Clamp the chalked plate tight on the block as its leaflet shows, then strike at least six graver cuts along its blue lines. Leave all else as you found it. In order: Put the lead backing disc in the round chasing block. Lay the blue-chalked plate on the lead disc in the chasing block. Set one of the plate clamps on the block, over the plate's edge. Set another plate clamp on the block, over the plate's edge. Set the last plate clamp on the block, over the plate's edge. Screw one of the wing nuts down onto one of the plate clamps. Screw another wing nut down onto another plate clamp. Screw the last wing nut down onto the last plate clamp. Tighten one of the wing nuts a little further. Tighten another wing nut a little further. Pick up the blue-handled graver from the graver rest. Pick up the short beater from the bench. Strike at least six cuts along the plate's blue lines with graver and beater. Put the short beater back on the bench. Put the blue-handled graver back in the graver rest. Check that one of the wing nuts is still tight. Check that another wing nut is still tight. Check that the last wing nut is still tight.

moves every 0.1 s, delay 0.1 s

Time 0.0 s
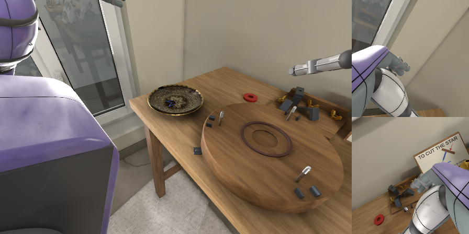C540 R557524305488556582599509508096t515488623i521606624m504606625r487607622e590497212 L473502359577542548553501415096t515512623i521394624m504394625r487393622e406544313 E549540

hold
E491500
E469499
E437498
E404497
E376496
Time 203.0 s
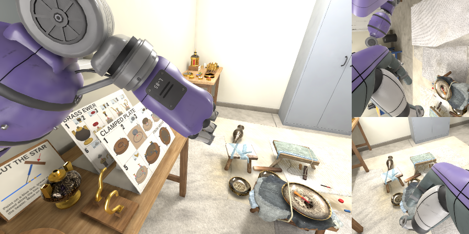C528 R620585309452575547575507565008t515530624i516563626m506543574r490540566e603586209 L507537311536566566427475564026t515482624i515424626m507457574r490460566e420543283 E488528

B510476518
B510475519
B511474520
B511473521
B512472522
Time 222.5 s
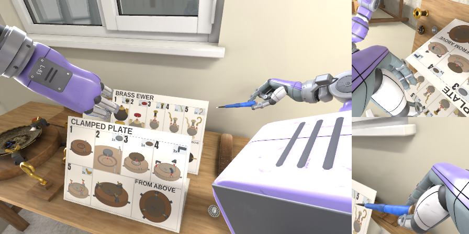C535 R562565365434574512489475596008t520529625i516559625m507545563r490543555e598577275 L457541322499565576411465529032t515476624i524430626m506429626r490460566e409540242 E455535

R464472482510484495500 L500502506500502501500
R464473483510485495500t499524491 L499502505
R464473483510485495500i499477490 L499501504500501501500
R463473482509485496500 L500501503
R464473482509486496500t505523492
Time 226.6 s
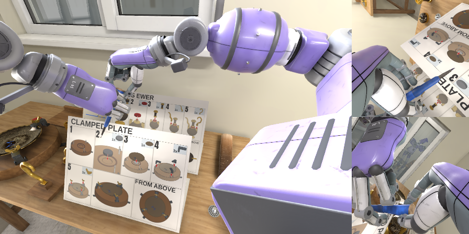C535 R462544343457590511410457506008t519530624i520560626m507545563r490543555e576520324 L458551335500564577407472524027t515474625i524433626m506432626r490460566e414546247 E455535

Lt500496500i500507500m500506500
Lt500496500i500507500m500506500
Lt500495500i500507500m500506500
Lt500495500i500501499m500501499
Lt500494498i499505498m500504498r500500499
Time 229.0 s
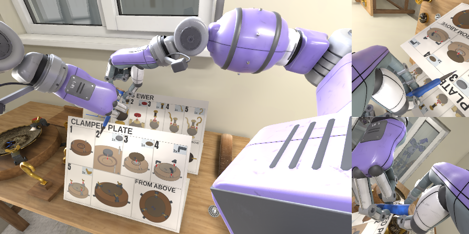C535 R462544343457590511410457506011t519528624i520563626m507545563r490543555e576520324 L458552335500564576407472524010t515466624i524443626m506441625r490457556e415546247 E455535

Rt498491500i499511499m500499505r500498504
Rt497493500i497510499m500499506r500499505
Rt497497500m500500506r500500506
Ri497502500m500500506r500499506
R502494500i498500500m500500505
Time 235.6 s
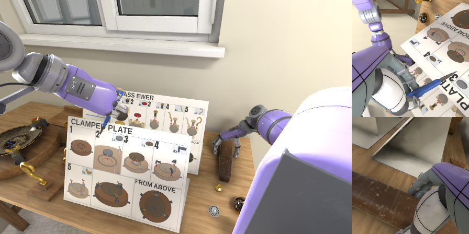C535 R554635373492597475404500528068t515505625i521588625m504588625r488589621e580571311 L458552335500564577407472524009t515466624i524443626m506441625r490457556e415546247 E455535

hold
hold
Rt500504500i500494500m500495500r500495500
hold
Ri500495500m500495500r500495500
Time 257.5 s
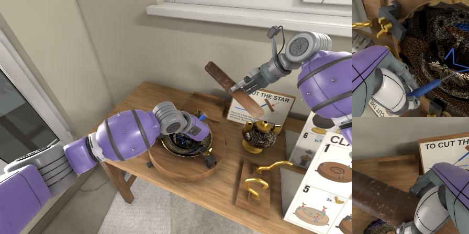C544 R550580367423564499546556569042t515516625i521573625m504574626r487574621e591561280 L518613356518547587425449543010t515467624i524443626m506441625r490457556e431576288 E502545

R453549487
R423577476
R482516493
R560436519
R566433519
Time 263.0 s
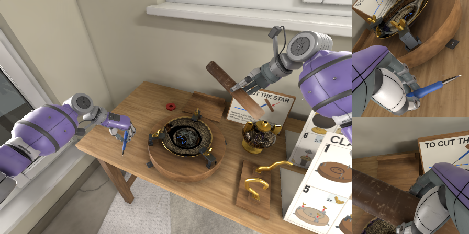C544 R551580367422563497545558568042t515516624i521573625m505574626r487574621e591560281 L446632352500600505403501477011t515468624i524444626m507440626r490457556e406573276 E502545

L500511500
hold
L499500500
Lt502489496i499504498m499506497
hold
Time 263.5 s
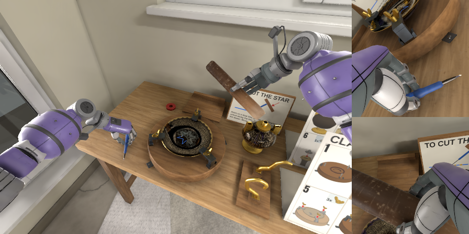C544 R551580367422563497545558568042t515516624i521573625m505574626r487574621e591560281 L446637352499600504403500476011t515468624i524444626m507440626r490457556e409575277 E502545

L500502500499499500500
L500504500
L500505500498499500500
L500505500498499499500
L501504500
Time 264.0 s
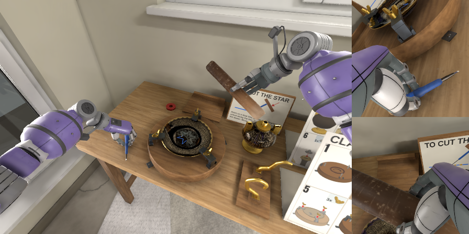C544 R551580367422563497545558568042t515516624i521573625m505574626r487574621e591561281 L446638352500600502403500475011t516467624i524443625m506440625r490457556e410575277 E502545

Rt503541486m499485495r502494499 L500503500499499500500
hold
hold
hold
Lt500490497i499505499
hold
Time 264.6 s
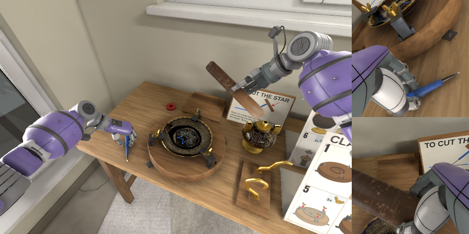C544 R551580367422563497545558568042t515516624i521573625m503574626r489574621e591561281 L446639352500600501403500474011t516467624i524443625m506441625r490457556e411575278 E502545

L499500500
L498500500
L499500500
hold
hold
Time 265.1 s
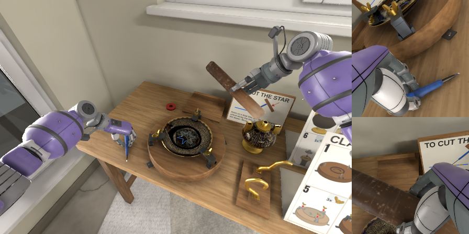C544 R551580367422563497545558568042t515516624i521573625m503574626r489574621e591561281 L445639352500600501403500474011t516467624i524443626m506441625r490457556e411575278 E502545

Lt499495499i500503499m500502499
Lt500499500i500501500m500501500
Lt500501500i500499500m500499500
Lt500501500i500498500m500498500
Lt500502500i500497500m500497500
Lt500502500i500497500m500497500
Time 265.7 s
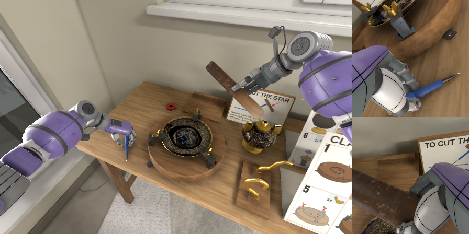C544 R551580367422563497545558568042t515516624i521573625m503574626r489574621e591561281 L446639352500600501403500474014t516470624i524442626m506439625r490457556e411575278 E502545

Li500496500m500497500r500501502
Li500495500r500501505
Lt500499500r500501505
Lr500501506
L500500500501501500500i500500499r500501505
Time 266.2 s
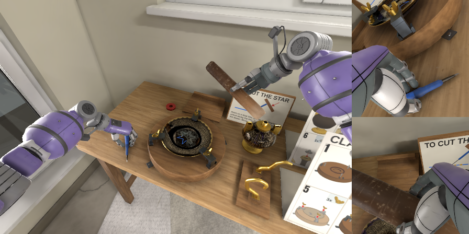C544 R551580367422563497545558568042t515516624i521573625m503574626r489574621e591561281 L445639352500600501403500474021t516471624i524436626m506436625r490458560e411575278 E502545

L500501499503502501500t499500500r500501504
Rr500495499 L500501498504502501500
L500501497504502501500
hold
hold
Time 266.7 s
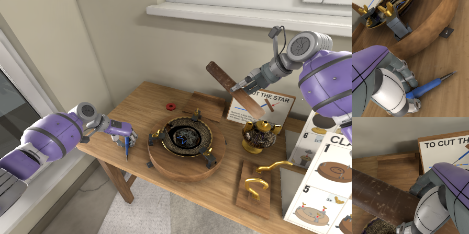C544 R551580367422563497545558568042t515516624i521573625m503574626r488574621e591561281 L446640351499600506403500477020t515470624i524436625m506435625r490460565e409576276 E502545

L500501500
hold
hold
L500501499501500497500t500495500i500504500m500505500
L499501499502500494500
Li500504500m500505500
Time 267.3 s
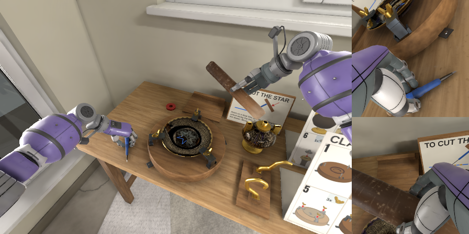C544 R551580367422563497545558568042t515516624i521573625m503574626r488574621e591561281 L446640351501600507403503477017t514470625i524438625m506438626r490460566e409576276 E502545

Lt501494500i500504501m500506500
Lt500499499i500504500m500501499
Lt500499499i500505500
L500503500t500496499m500502499
Lt501489498i499504499m500506499
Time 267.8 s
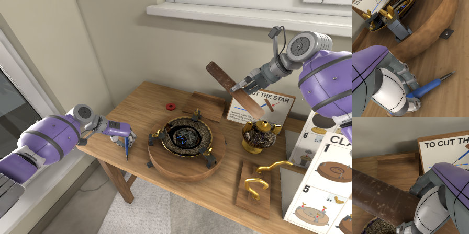C544 R551580367422563497545558568042t515516624i521573625m503574626r488574621e591561281 L445640351504600508403505477013t515469624i524443626m506440625r490460566e409577275 E502545

Lt502481495i498507497m500509497r500500497
Lt503476492i498509496m499511495
L500502500r500500497
L500497500i498510496r500500497
Rm501485494r499495500 L500491500t502478492m500511495
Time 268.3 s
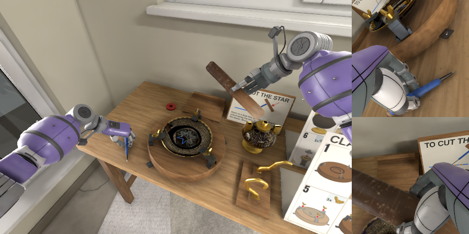C544 R551580367422563497545558568042t515516624i521573625m503574626r488574621e591561281 L445640351504600508403505477009t515467625i524443625m506442626r490460562e409577275 E502545

L500486500r500500497e493493500
L501485500
L500490500500500499500r500499497
Rr501494499
hold
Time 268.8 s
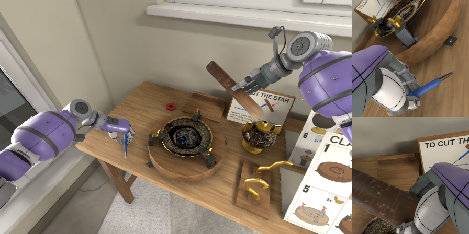C544 R551580367422563497545558568042t515516624i521573625m504573625r487574622e591561281 L445634351504600508403506477009t515467625i524443625m507442626r490459558e406574275 E502545

Lr500499499
L500498500
L500490500
L501481499
L503474496501497497500
L506472491502494494500
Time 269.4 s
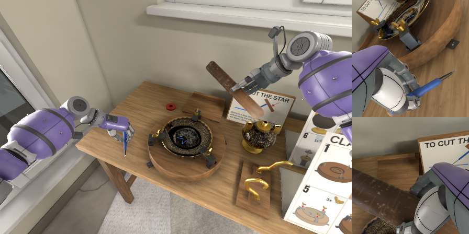C544 R551580367422563497545558568042t515516624i521573625m504573625r488574622e591561281 L446630351504600508403506477009t515467625i524443625m507442626r490458556e405573274 E502545

L516481481503490492500
L525491471504488490500
L529497466505487488500
L529497466505487488500t503478492m499512494r499499499e482503463
L529496465504487488500
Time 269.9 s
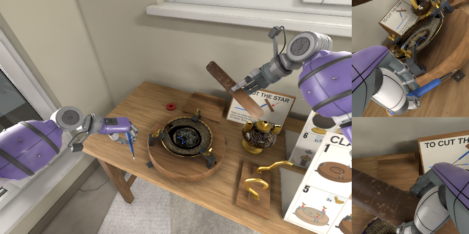C544 R551580367422563497545558568042t515516624i521573625m504573625r488574622e591561281 L456621341517597517411523460009t515467625i524443625m507442626r490458556e394575259 E502545

L529495464504487487500
L529494465504487487500
L529495467504487488500
L524505481504489490500
L518517496503492493500
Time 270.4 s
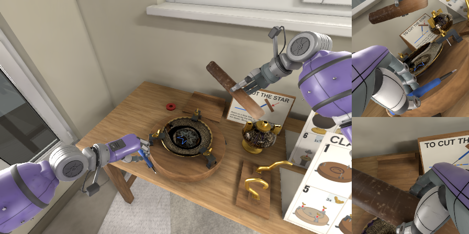C544 R551581367422563497545558568042t515516624i521573625m504573625r488574622e591561281 L472618323532590530431544443009t515467625i524443625m507442626r489457555e391579240 E502545

L513521504
L508517505500499499500
L504509504
hold
hold
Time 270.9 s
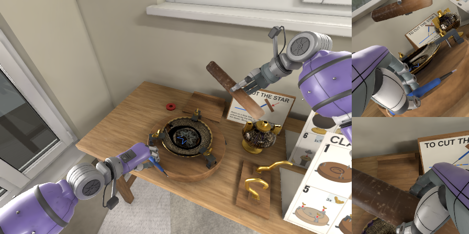C544 R551581367422563497545558568042t515516624i521573625m504573625r488574622e591561281 L478626323536586535438550440009t515467625i524443625m507442626r489457555e399588236 E502545

hold
L500502500t502483495i498507498m498510495
L500503501t501486496i499505498m498509496
L501503501t501488496i499505498m499508496
L501502501t501490497i499504498m500507497
L501502501t500491498i499503499m500506498
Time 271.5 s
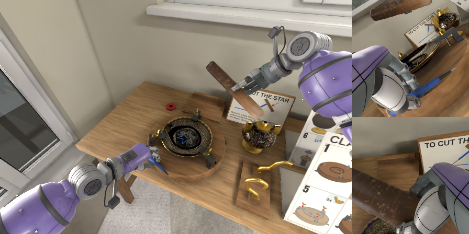C544 R551581367422563497545558568042t515516624i521573625m504573625r488574622e591561281 L479627323536587535438550440010t516468625i524443626m506442625r489457555e399589236 E502545

Lt500491498m499505498r501500501
L501502500t500492498m499504498r501501502
L501503500i500503499
Lt499492498r500501502
L501503501
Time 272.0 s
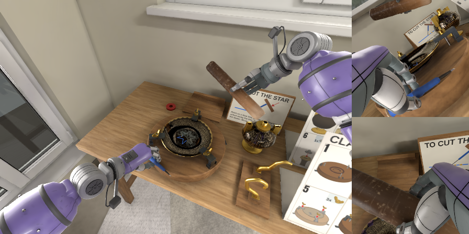C544 R551580367422563497545558568042t515516624i521573625m504573625r488574622e591561281 L479628324536586535438550440011t516468625i524443626m506443625r490458557e399589237 E502545

Lm500504499r500500502
Lt499493498i499502499
hold
Lr500501501
hold
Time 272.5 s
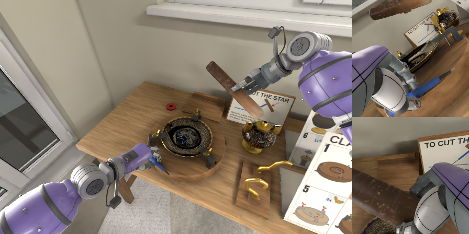C544 R551581367422563497545558568042t515516624i521573625m504573625r488574622e591561281 L479628324536587535438550440011t515468625i524442625m506442625r490458559e400589237 E502545

hold
Lt500488497i499505499m500506497
Lt501481495i499508498m500509496r500500499
Lt501477493i498510497m500511495r500499498
Rt502541486m501485494r500494499 Lt501478492r500499497
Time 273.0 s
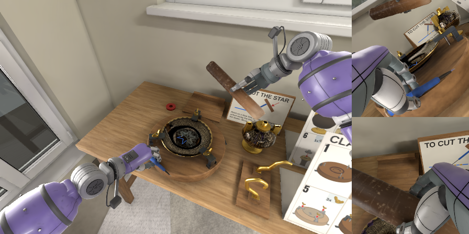C544 R551581367422563497545558568042t515516624i521573625m504573625r488574622e591561281 L479628324536587535438550440010t515467625i524443626m506442625r490459560e400589237 E502545

Lm499512494
L500501499r500499498
L498497498
L496492496
L495487495
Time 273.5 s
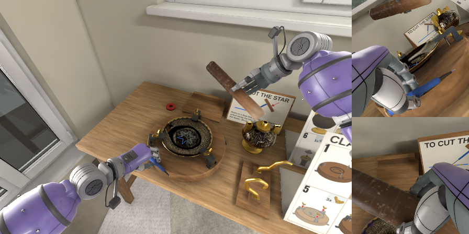C544 R551581367422563497545558568042t515516624i521573625m504573625r487574622e591561281 L479627323536587535438550440010t515467625i524443626m507442625r490457556e399589236 E502545

L495487495
L497492496
hold
hold
hold
L499491499
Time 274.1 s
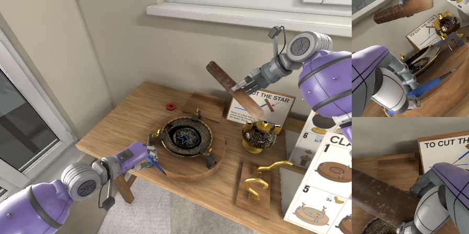C544 R551581367422563497545558568042t515516624i521573625m504573625r487574622e591561281 L477623322536587535438550440010t515467625i524443626m507442625r490457556e397587234 E502545

R500498500500500499500 L498481498
R499497499 L498474497501502502500e495496499
L498472498504504504500e493493504
R500498500 L502473500507507507500
R500497500 L506477503509509510500
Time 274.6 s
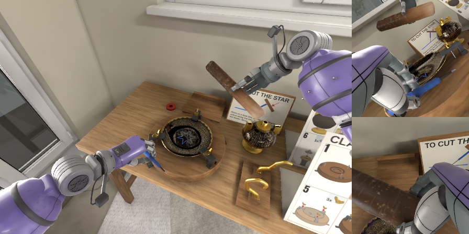C544 R551580367423564497545558568042t515516624i521573625m504573625r487574622e591560281 L476613321534587536435550443010t515467625i524443626m507442625r490457556e395585235 E502545

R499497500 L510483507509510512500
R499498499500500499500 L513487510510511512500
R499497499 L517490511510512512500
L517493512510511511500
R500497500 L517495513510511511500
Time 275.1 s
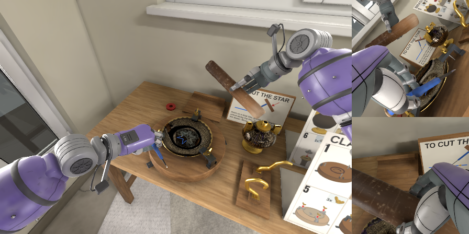C544 R550579367424564497546557568042t515516624i521573625m504573625r487574622e591560281 L482604325524586546416542466010t515467625i524443626m507442625r490457556e395582247 E502545

L518497513510511511500
R499497499 L518497513510511511500
L517497513510510512500
R499497499501500499500 L518496513510511512500
L518497513510511511500
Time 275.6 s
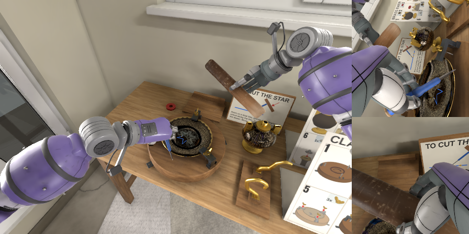C544 R550578367424564497546557568042t515516624i521573625m504573625r487574622e591560281 L491602333516580558404526491010t515467625i524443626m507442625r490457556e401581261 E502545

R500498499 L517497513510511511500
R500498499 L517497513510511512500
R499497500 L517498513510510512500
R499497500 L517498513511511511500
R499498499500500499500 L516498513510511511500
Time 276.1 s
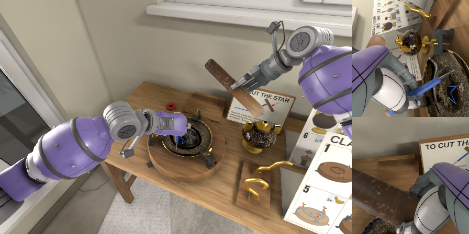C544 R549578366424565498547556568042t515516624i521573625m504573625r487574622e591560281 L500600341512571570401504514010t515467625i524443626m507442625r490457556e410578274 E502545

R500497499 L517497514510511512500
R500497500 L517498513510510512500i499509497m498513493
R500497500 L517499513510510511500
R499498499 L517500514510511511500
R499498499 L516501513510511511500
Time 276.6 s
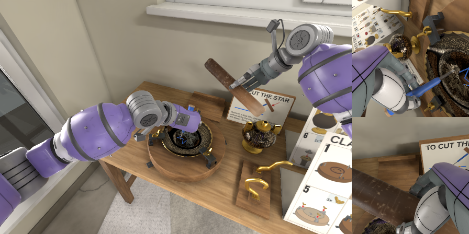C544 R549577366425566498547556568042t515516624i521573625m504573625r487574622e591559281 L510599349513559580408478532009t515467625i525443626m506442625r490457556e419574284 E502545

R499498499500500499500 L515506512510511512500
R499497499 L512511511510510511500
L507514507509509510500
R500498500 L504516502508508509500
R499497500 L501518500505505506500
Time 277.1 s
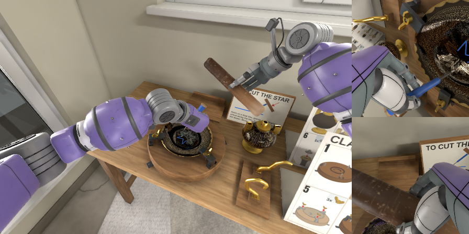C544 R549576366425567498548555568042t515516624i521573625m504573625r487574622e591559281 L517603355519547586423453542009t515467625i525443626m506442625r490457556e427570290 E502545

R499497499500499499500 L500518499
L500511500500501500500
R500499499500500500500
L500500500500500500500
R501499500
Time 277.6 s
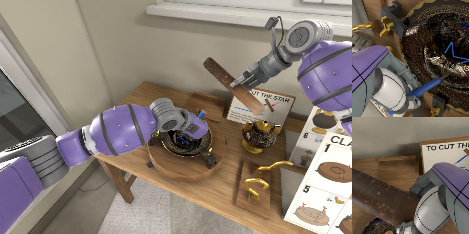C544 R548575366426567498547555569042t515516624i521573625m504573625r487574622e591559282 L517609356521544587428447544009t515467625i525443626m506442625r490457556e428572290 E502545

hold
R499501500 L499501499499499501500
R498503499500501499500 L499503498497498502500
R498504498t501541486m501485495r500493498 L499504498497498502500
R499503498 L499505499498499502500
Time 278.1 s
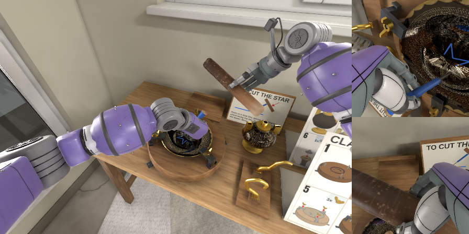C544 R548576366426567498548555568042t515516624i521573625m504573625r487574622e590559282 L517610355519546587428447544009t515467625i525443626m506442625r490457556e428572290 E502545

R499503499 L499505499
R499502499501501499500 L500505500
hold
hold
hold
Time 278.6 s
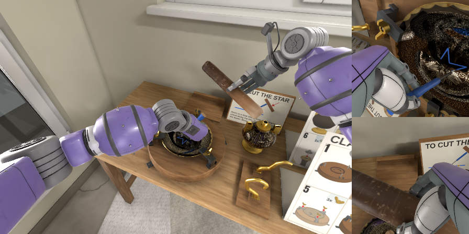C544 R547578365427568500550554568042t515516624i521573625m505573625r487574621e591560281 L517613355517548586428446544009t515467625i525443626m506442625r490457556e429572290 E502545

hold
hold
R499498500
hold
R499499500
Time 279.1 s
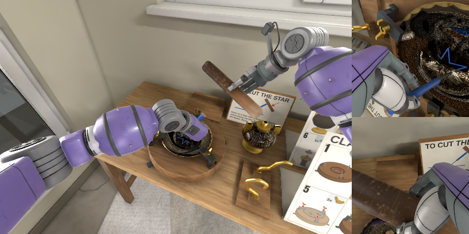C544 R547578365427568500550554568042t515516624i521573625m505573625r487574621e591560281 L517613355517548586428446544009t515467625i525443626m506442625r490457556e429572290 E502545

hold
hold
hold
hold
hold
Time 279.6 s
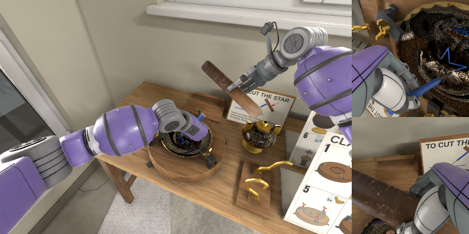C544 R547578365427568500550554568042t515516624i521573625m505573625r487574621e591560281 L517613355517548586428446544009t515467625i525443626m506442625r490457556e429572290 E502545

L499498499
R501498500500500501500 L499497499
R501497500 L500498500
R494506497500500501500t503541486r500494499
R455550487
